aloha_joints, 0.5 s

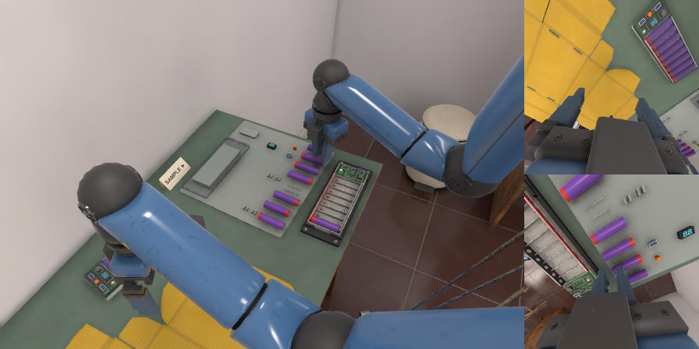R joints 24 0 105 0 -106 -87, 400 -362 55, -1 0 -100, 88 -47 0, 20. L joints -12 27 86 0 -112 32, 572 109 148, 0 0 -100, 33 -94 -1, 94. Torso joints 689. Camera 286 310 717, 26 -62 -74, -93 -35 -3
[-0.215, 0.464, 1.497, -0.005, -1.962, 0.551, 1.00, 0.424, -0.001, 1.841, -0.007, -1.844, -1.510, 0.21, 0.689]

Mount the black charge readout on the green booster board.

[-0.214, 0.463, 1.497, -0.004, -1.963, 0.551, 1.00, 0.376, 0.318, 1.418, -0.004, -1.733, -0.500, 0.21, 0.689]
